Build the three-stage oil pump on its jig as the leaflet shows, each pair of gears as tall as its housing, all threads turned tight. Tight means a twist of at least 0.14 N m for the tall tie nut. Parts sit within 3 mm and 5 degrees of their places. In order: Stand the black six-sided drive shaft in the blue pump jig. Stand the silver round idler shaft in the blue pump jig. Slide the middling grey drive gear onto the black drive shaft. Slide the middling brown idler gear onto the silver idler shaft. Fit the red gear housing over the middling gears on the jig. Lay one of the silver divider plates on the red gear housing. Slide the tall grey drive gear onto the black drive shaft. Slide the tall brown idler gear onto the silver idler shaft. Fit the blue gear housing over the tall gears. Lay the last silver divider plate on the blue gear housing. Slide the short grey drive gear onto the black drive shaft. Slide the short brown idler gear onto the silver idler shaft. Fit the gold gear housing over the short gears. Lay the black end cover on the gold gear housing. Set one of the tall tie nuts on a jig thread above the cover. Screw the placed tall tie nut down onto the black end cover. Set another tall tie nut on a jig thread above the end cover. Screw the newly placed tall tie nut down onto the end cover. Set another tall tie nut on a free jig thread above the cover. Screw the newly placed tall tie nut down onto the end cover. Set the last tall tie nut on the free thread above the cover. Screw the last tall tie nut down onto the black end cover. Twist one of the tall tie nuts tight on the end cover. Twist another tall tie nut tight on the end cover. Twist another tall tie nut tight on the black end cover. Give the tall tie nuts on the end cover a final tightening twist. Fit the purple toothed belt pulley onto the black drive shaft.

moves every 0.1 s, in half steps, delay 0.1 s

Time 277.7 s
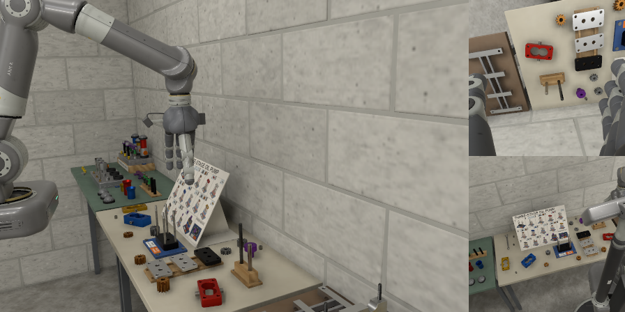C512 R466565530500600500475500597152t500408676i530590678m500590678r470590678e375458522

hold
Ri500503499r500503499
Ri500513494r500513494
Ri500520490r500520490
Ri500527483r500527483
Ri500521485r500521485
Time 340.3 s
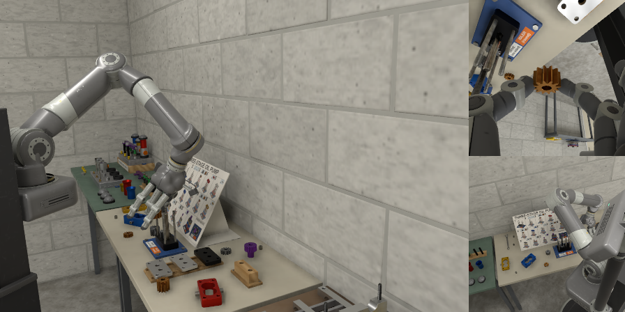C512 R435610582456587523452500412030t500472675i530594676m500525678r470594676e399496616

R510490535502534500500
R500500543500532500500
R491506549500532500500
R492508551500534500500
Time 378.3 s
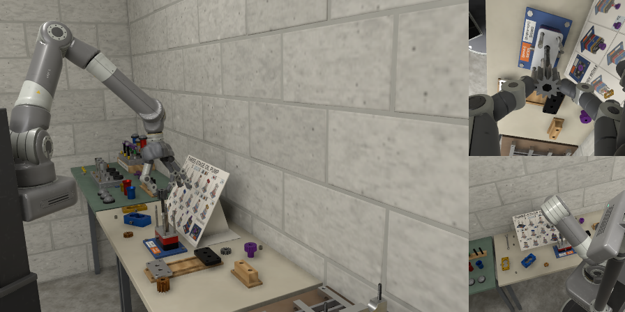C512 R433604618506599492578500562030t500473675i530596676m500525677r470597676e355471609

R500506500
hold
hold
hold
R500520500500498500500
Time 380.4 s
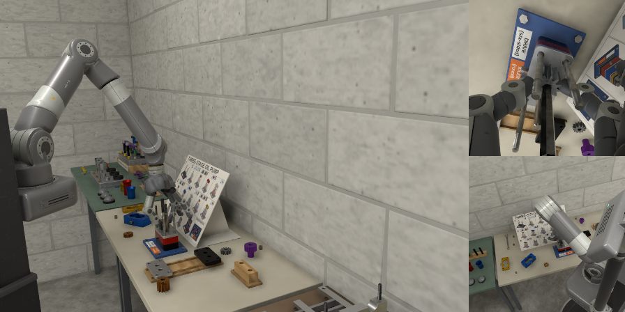C512 R433633618508599493574499568030t500473675i530596676m500525677r470597676e370484621

Rt500499500i500501500m500501500r500501500
Rt500498500i500501500m500502500r500501500
Rt500497500m500503500
Rt500495500i500505497m500504500r500505497
Rt500495500i500516491m500505500r500515491
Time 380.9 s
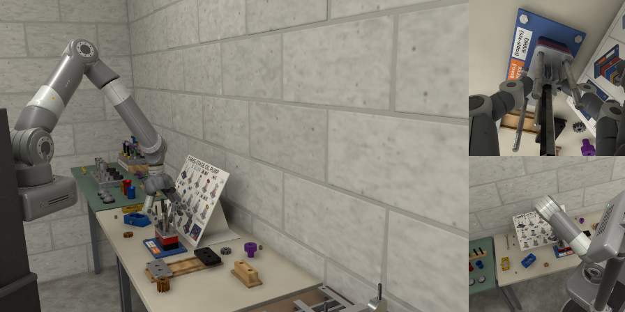C512 R433633618508599493574499568036t500470675i530596676m500529678r470597676e370484621

Ri500517490m500503500r500520487
Ri500516490r500516489
Ri500514490r500513490
Ri500511492r500509493
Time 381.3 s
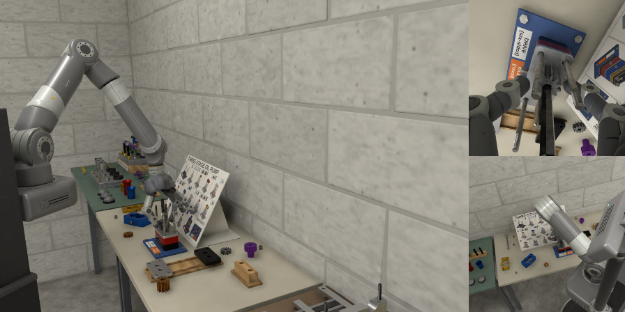C512 R433633618508599493574499568044t500465675i530613666m500533678r470615665e370484621

hold
hold
R502474500t500499500i500503498m500501500r500501499
R501446498t500498500m500502500
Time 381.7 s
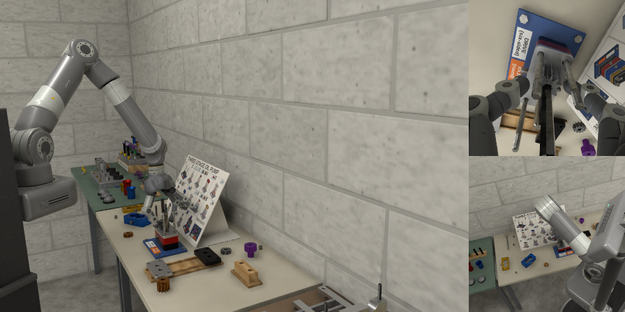C512 R433633618508599493574499568045t500465675i530622659m500533678r470624658e370484621

R503430493i500502498
R509426488e466466471
R523434474500500502500e484472469
R537446456500502502500
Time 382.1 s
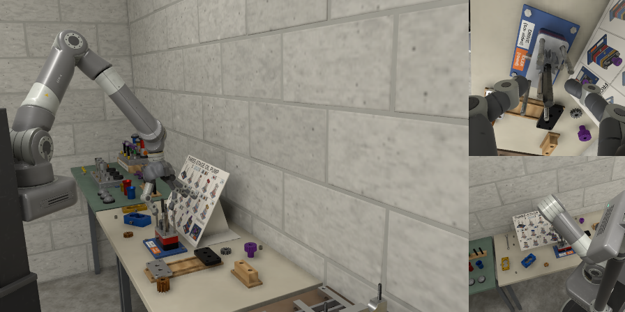C512 R434619617508599494573499568048t500463675i530625657m500534678r470624657e363476615

R551460439500502502500
R559474427501502504500
R559486420501502504500
R553494420500502502500
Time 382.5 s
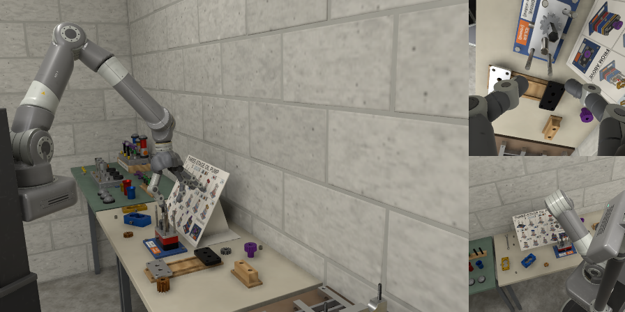C512 R444610604506600495574499567048t500463675i530625657m500534678r470624657e369472607

R534508416502504501500
R517522414
R502534413502502501500e546506477
R490544412
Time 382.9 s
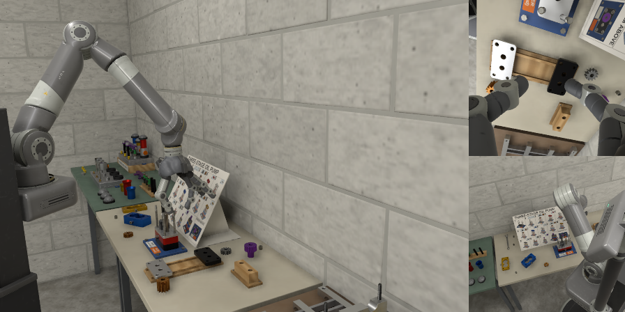C512 R452611585504600496576500566048t500463675i530625657m500535678r470624657e381472600

R485550411500502502500
R485550409502504501500
R483550410
R483548411502502501500
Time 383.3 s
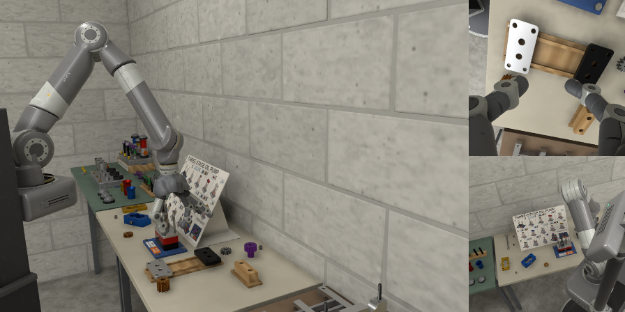C512 R450622565502600498577500564048t500463675i530625657m500535678r470624657e394475593

R483548411
R486548413500502502500
R486544421502502501500e554524442
R486536433502502501500e543522447
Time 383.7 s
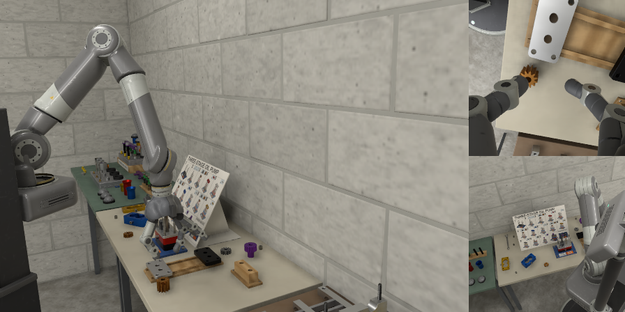C512 R446633546500600499577500563048t500463675i530625657m500535678r470624657e408479579

R493520463500502500500
R497506488
hold
R500498502
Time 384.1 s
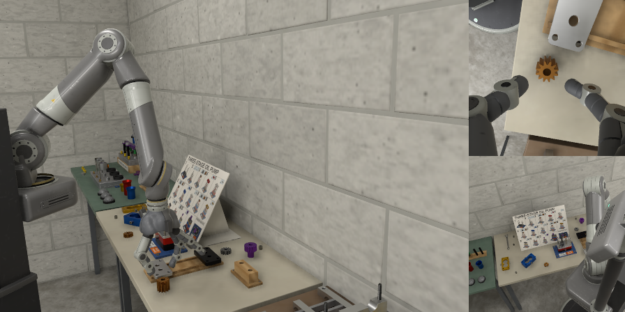C512 R444639536500600500578500562048t500463675i530625657m500535678r470624657e414482571

R502500500
R500514500
R499530502
R500536502
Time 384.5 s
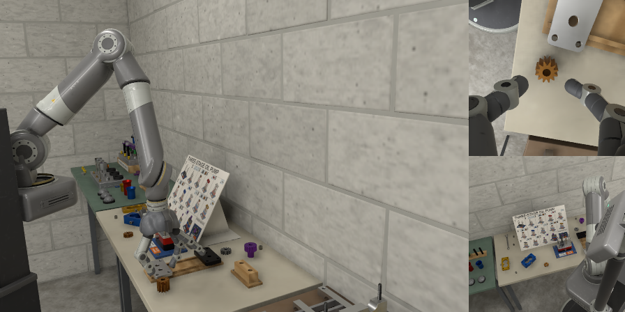C512 R444640537500600500578500562048t500463675i530625657m500535678r470624657e415483571

R500536502
R500530500
R500524500
R500514500
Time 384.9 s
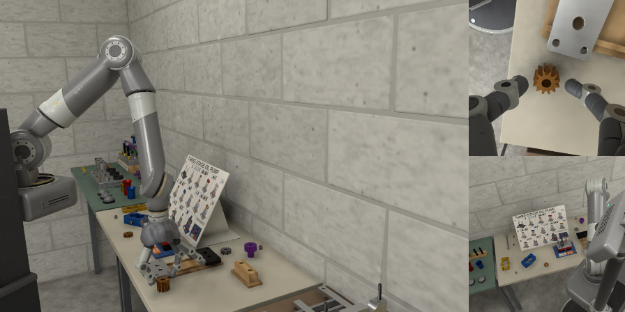C512 R444648537500600500578500562048t500463675i530625657m500535678r470624657e420488568

hold
hold
Rt500503500m500496500
Rt500511500m500488500
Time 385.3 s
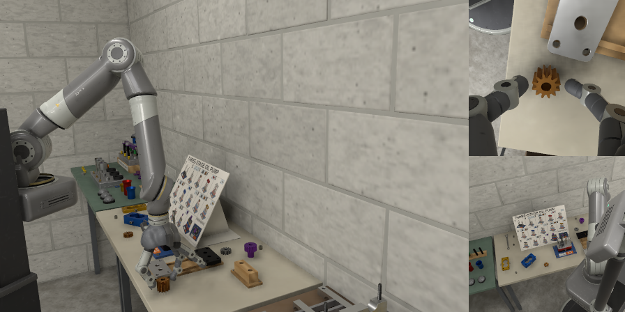C512 R444649537500600500578500562048t500463675i530625657m500535678r470624657e421489566

hold
Rt500511500m500494500
Rt500502499m500495498
Rt500510497i500494505m500481493r500495504
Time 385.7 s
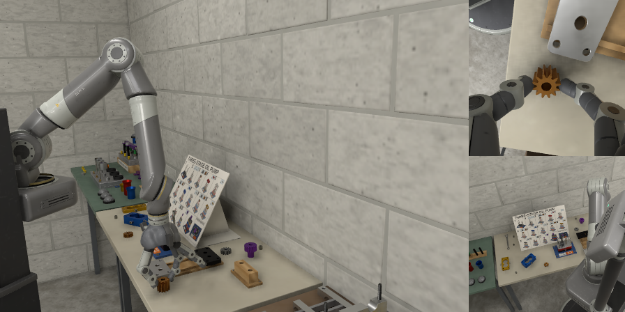C512 R444649537500600500578500562033t500470676i530625657m500527678r470624657e421489566

Rt500517493i500493506m500468486r500493506
Rt500521492i500493506m500466485r500492506
Rt500522491i500492506m500466485r500492506
Rt500522492i500492506r500492506
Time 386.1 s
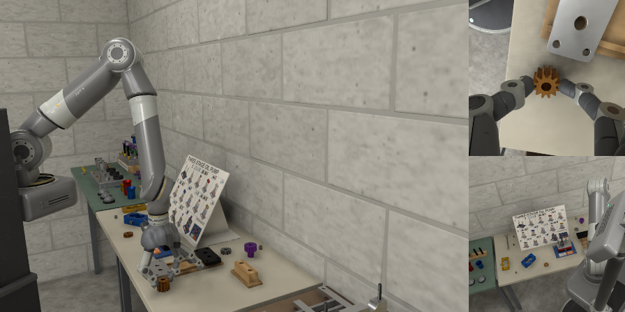C512 R444650537500600500578500562030t500472675i530618663m500525677r470617663e421489566

Ri500492506r500492505
Ri500492505r500492505
Ri500492505r500492505
R500494500i500493504r500492505
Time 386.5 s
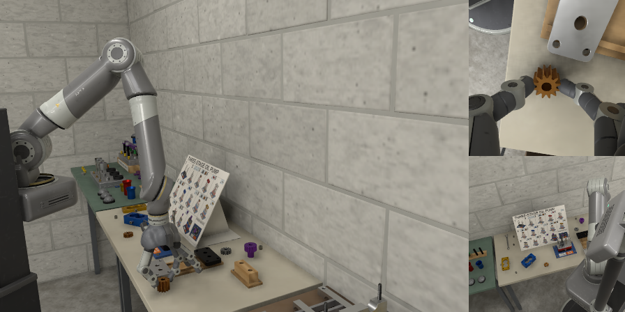C512 R444650537500600500578500562030t500472675i530607670m500525677r470607670e421489566

R500472502i500493504r500492504
R499446506r500492504
R496430519500502500500
R495424532500504500500i500497501r500496502
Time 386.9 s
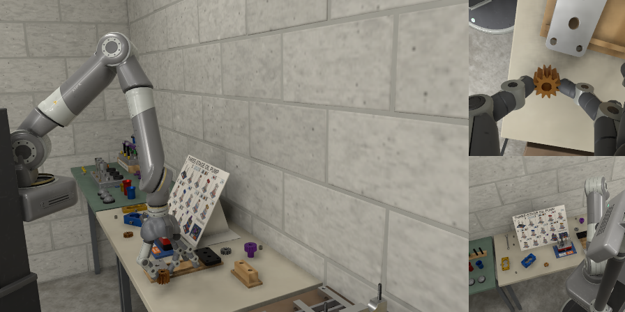C512 R444641538500600500578500562030t500472675i530600674m500525677r470597675e417485569

R495428550500504500500e433460563
R495434567500506502500i500497501e429466566
R494438578499506502500i500497501
R492440580499506502500
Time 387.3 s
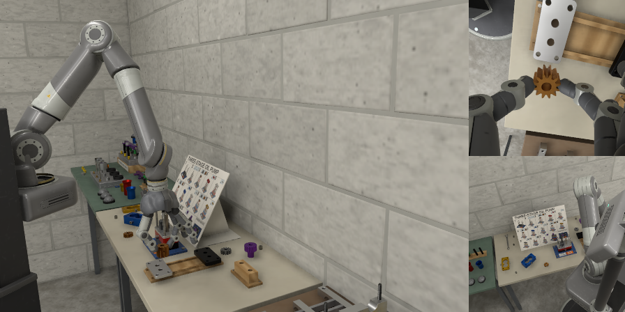C512 R443626550500600500581500559030t500472675i530597675m500525677r470595676e402475581

R493440582500508500500
R494442581500508500500
R493444582500506502500
R493448582500506502500
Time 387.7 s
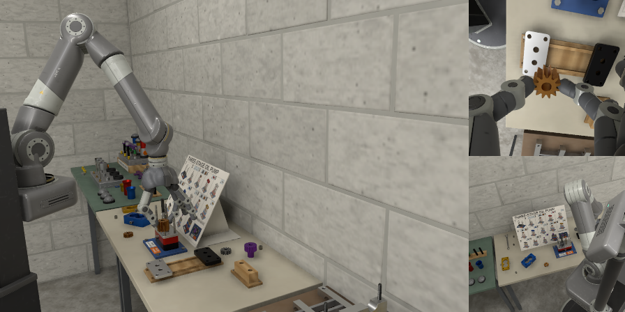C512 R441612568500600500584500554030t500472675i530595676m500525677r470595676e383468590

R493460584500506500500
R494474590500506500500e460500530
R493494592500508502500e473512543
R493510592500508502500
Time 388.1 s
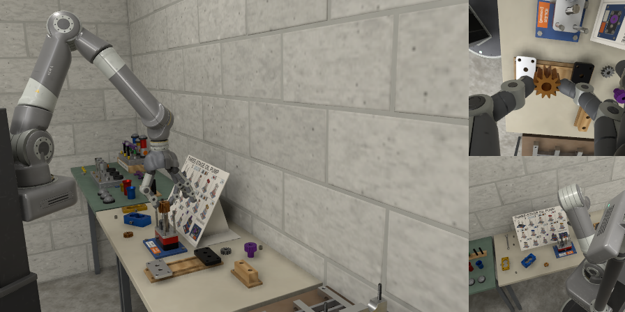C512 R440605588500600499587500550030t500472675i530595676m500525677r470595676e371466594

R493514586502506500500
R493514574502506500500
R496508542
R499502513
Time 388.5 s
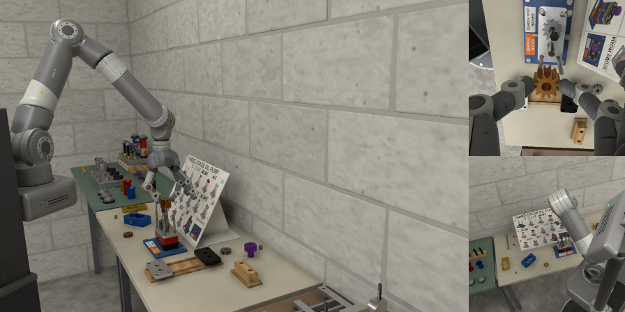C512 R438608605500600499589501545030t500472675i530595676m500525677r470595676e367470604

hold
hold
R497506513
R494516526502502500500
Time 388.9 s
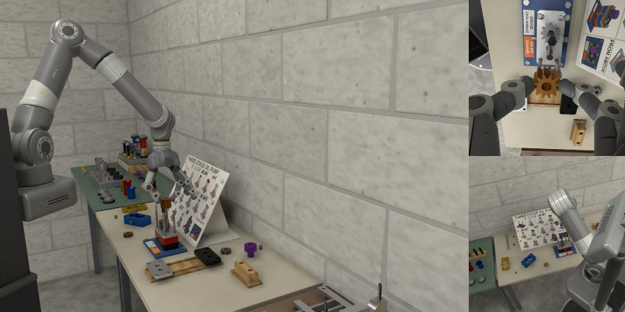C512 R438608606500600500589500545030t500472675i530595676m500525677r470595676e367470605

R495524522
R495526514
R497524507500502500500
R499520502
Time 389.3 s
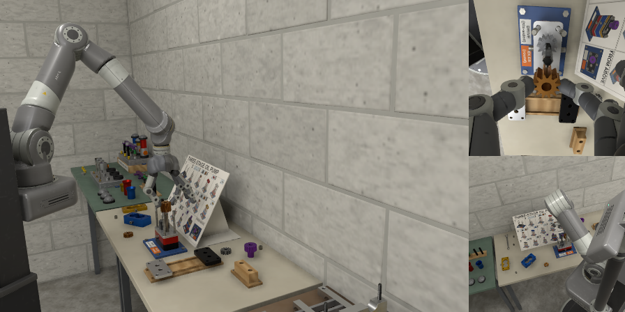C512 R437614611500600500590500544030t500472675i530595676m500525677r470595676e369473608

R500514498
R500510498
hold
R500500500
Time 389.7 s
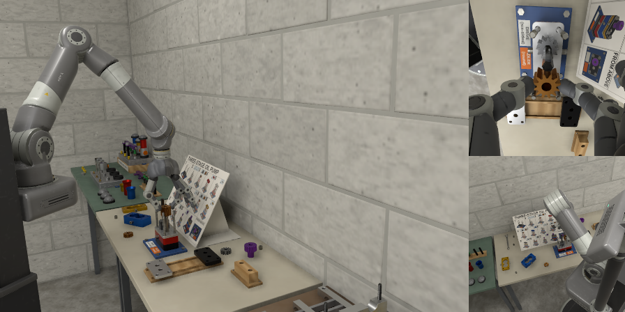C512 R437617611500600500590500544030t500472675i530595676m500525677r470595676e371475610

hold
hold
R500518500
R500536500
R502536500e517522519
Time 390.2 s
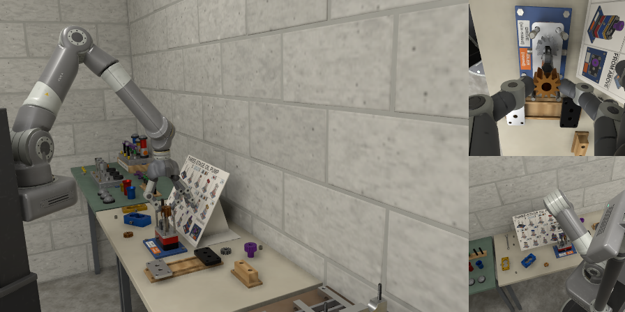C512 R437619611500600501590500544030t500472675i530595676m500525677r470595676e372476611

R500528500
R498522500
R500520500
R500522500
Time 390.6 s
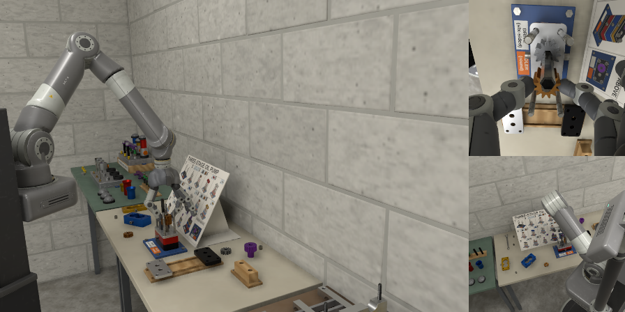C512 R437626611500600500590500544030t500472675i530595676m500525677r470595676e375480614

R500526500
R500524500
R500518500
R500510500
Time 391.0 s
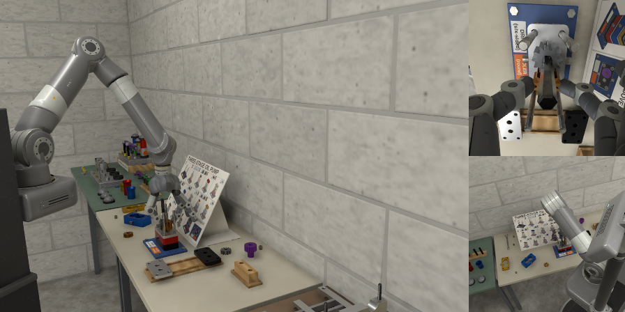C512 R437632611500600500590500544030t500472675i530595676m500525677r470595676e379483616

hold
hold
hold
Rt500516494m500474490
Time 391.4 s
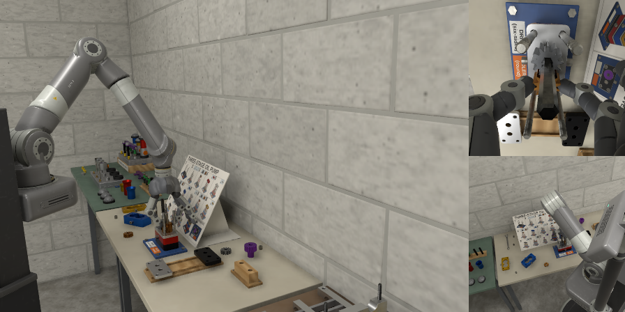C512 R437633611500600500590500544030t500472675i530595676m500525677r470595676e380484616

Rt500506499m500491498
Rt500499500m500501500
Rt500498500m500502500
Rt500497500m500502500
Rt500496500m500503500
Rt500495500i500514493m500505500r500515492
Rt500497500i500520489r500517491
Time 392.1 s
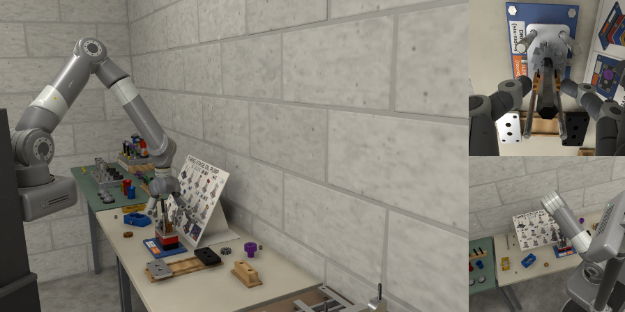C512 R437633611500600501590500544038t500468676i530595676m500529678r470595676e380484616

Ri500522486r500517490
Ri500515489r500516489
Ri500510492r500513490
Ri500506495
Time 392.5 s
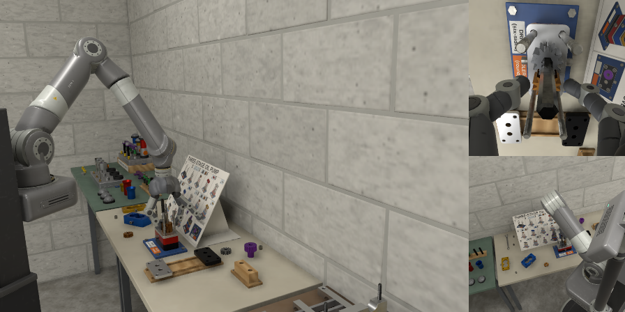C512 R437633611500600501590500544044t500465676i530619661m500533678r470618663e380484616

Rt500499500i500504497r500504497
Rr500504497
Rr500502498
R500498500t500496500m500505500r500501499
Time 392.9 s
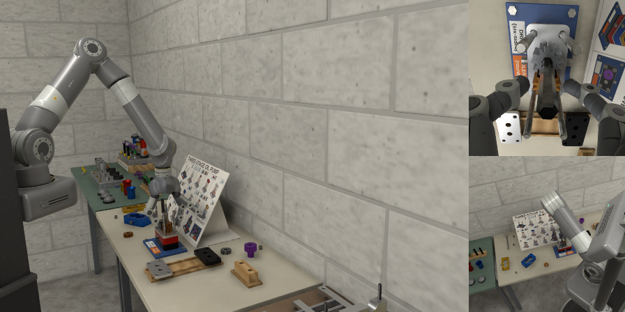C512 R437633611500600501590500544045t500465676i530625657m500533678r470625657e380484616

R500482500t500487500m500513500
R500462500t500496500m500504500r500502498
R500444498t500491500m500508500
R498436500t500496500m500503500r500503497
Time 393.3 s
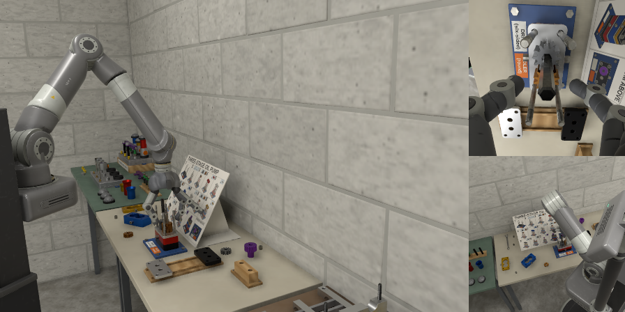C512 R437627611500600501590500544060t500458676i530625657m500540678r470623659e377481615

R492438510500504500500t500488500m500512500
R487444522500510500500t500482500m500518500e449478493
R476456538498516500500t500475500m500524500e446488505
R467468553498520500500m500521500e445496511
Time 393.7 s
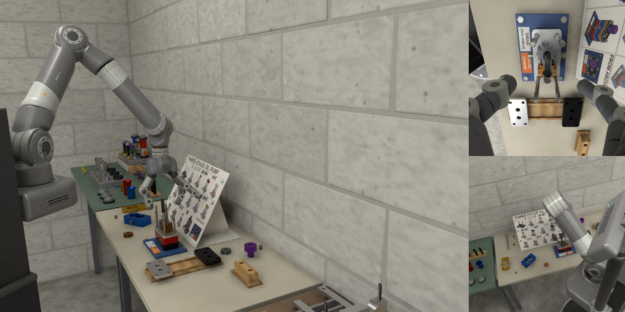C512 R435614614500600501592499539089t500444676i530625657m500556678r470622659e367474610

R463478560498524500500t500484500
R460484565500528500500
R458490565500528500500
R458498565500526502500
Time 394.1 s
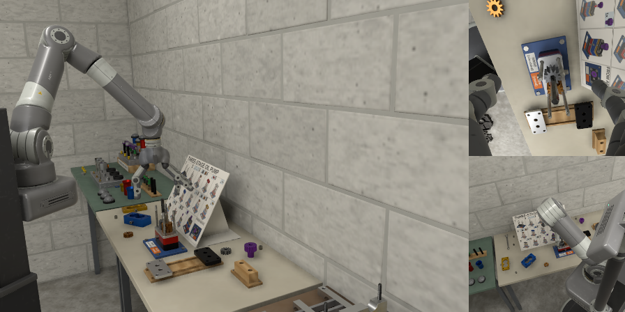C512 R427609626501600500597499522122t500426676i530625657m500572678r470622659e355474613

R459510563500526502500t500499500
R461522561500526500500
R462532558500524500500
R462540558500524500500e466542541
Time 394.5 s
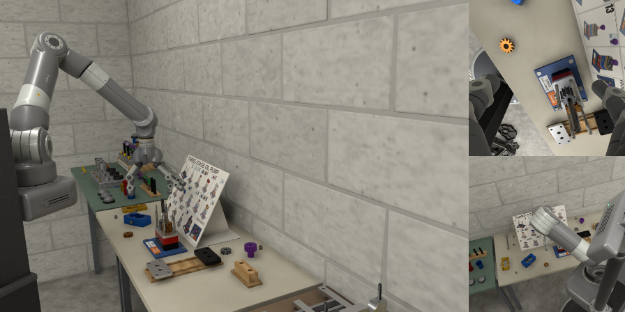C512 R417612642500600500600500499125t500425676i530625657m500572678r470622659e345479619

R464542558502524500500e464546541
R462540558502524500500
R462540558502524500500
R462542556500524502500
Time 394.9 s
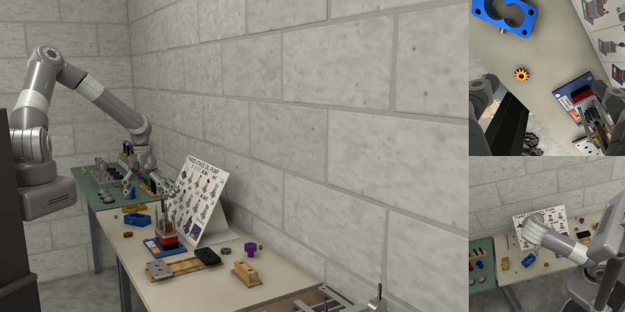C512 R409621655500600500598499480125t500425676i530625657m500572678r470622659e337489628

R462542556500524502500
R464540558502524500500
R462538558502524500500
R464538556502522500500
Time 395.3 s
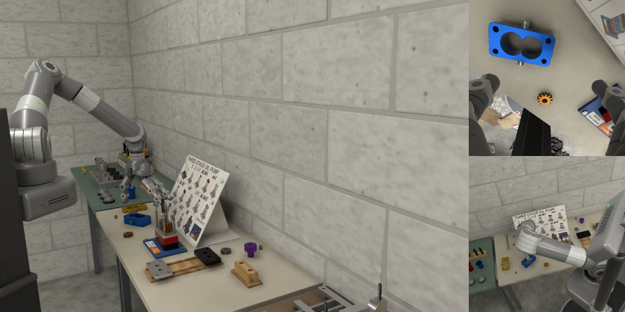C512 R400631668500600499592500461125t500425676i530625657m500572678r470622659e330500635

R469536550502520500500
R473530543502518500500e473544515
R483518524502512500500e481528508
hold
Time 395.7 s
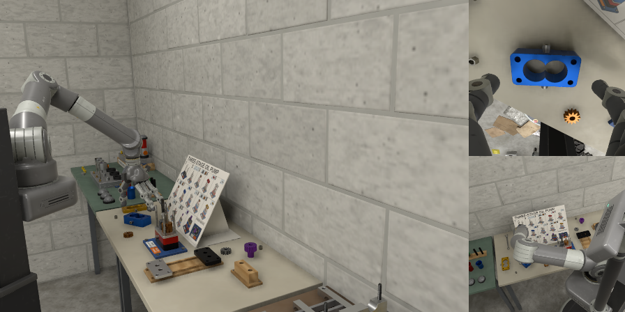C512 R393638678500600500585500448125t500425676i530625657m500572678r470622659e324510639

R500498500
hold
R500502500500498500500
R502516500
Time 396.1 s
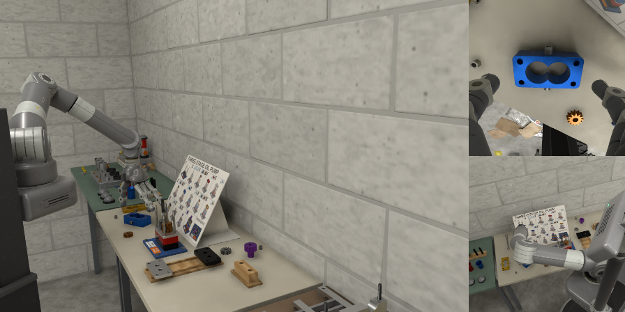C512 R393638679500600500585500447125t500425676i530625657m500572678r470622659e323511640

R503530497500498500500
R503536497500496500500
R501536498
R501532498
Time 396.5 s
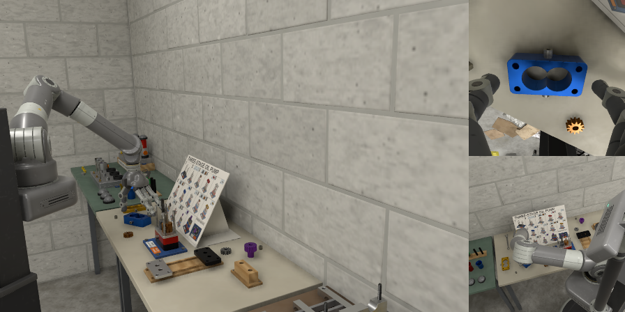C512 R393644678500600500586500449125t500425676i530625657m500572678r470622659e325514641

R500526500
R500514500
hold
hold
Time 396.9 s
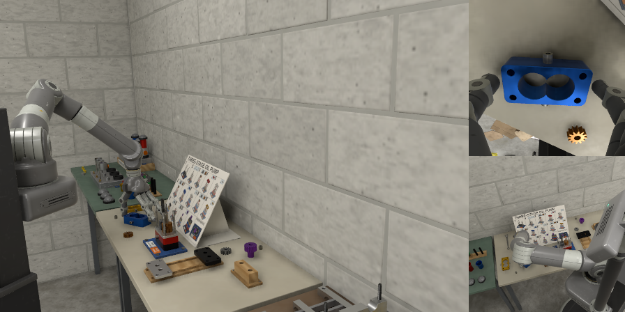C512 R394649678500600500586500449125t500425676i530625657m500572678r470622659e326518643

Rt500505500m500497500r500502498
R500500500t500513500m500489500
hold
Rm500496500
Rt500499500m500494500
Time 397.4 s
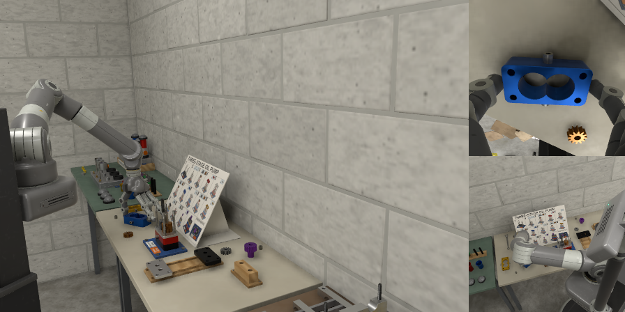C512 R394649678500600500586500449110t500432676i530625657m500566678r470621660e326517643

Rt500508501i500497503m500478500r500499500
Rt500518501i500493506m500463498r500496503
Rt500523501i500491507m500462497r500493505
Rt500528499i500490508m500460495r500495504
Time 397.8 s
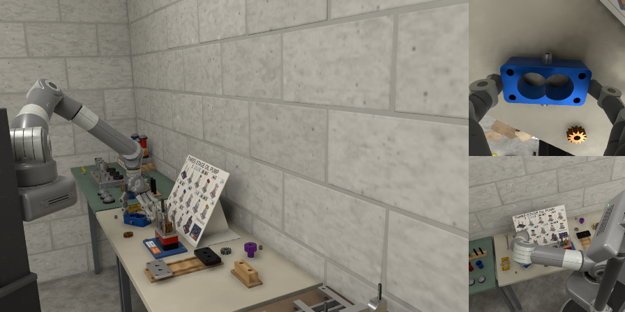C512 R394649678500600500586500449108t500431676i530621660m500562678r470617664e326517643

Ri500493505r500497502
Ri500497502r500499501
Rt500526499i500498501m500461495
Rt500525500i500497502m500462496r500497502
R500496500t500524500i500496503m500463496r500498501
R500472498t500523500i500496503m500464496
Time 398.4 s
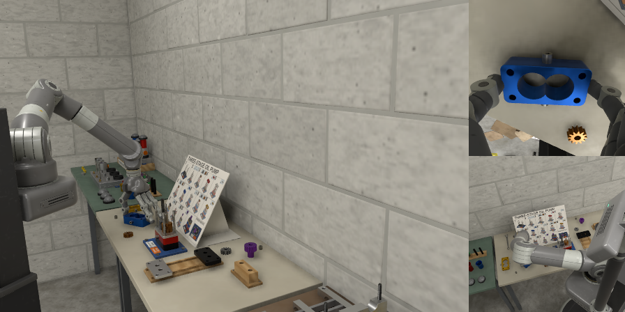C512 R394649678500600500586500449107t500432676i530608670m500562678r470609670e326517643

R503446495i500499501m500465497r500498501
R509428486500502500500t500522500i500502499m500466497r500496502
R515422476500506500500e495454477
R528424461500510500500r500496502
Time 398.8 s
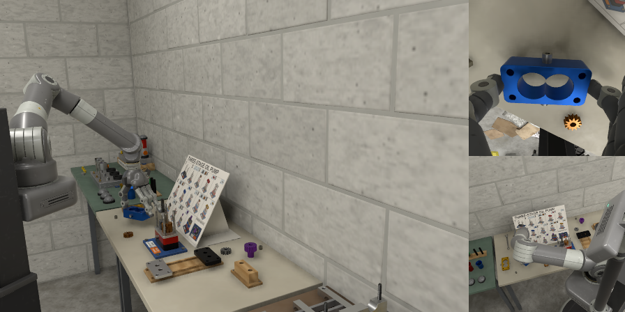C512 R394640677500600500586500449107t500432676i530606672m500562678r470605672e325510640

R535432447498514500500m500467497r500496502
R541436439498516500500
R543438437500516500500r500496502
R543438437500516500500
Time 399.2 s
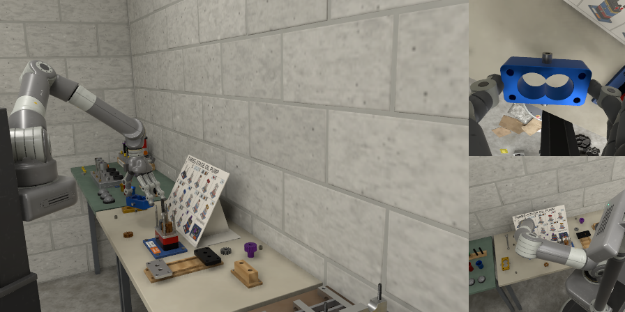C512 R402624666500600500580500440107t500432676i530608670m500563678r470601674e326499634

R542438435498516500500
R544440434498518500500t500521500r500498501
R544440434498518500500e517470477
R544442434498516500500e520472479
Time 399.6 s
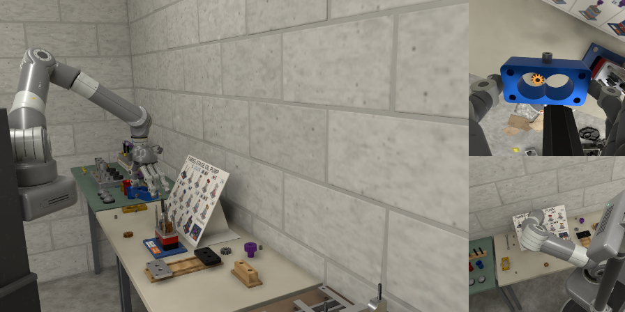C512 R411611651500600501572500430107t500432676i530608670m500563678r470598675e330489628

R544448434500516500500e524474480
R547462429500518500500
R548476425498520500500
R552490422498520500500t500524500m500464496r500499500
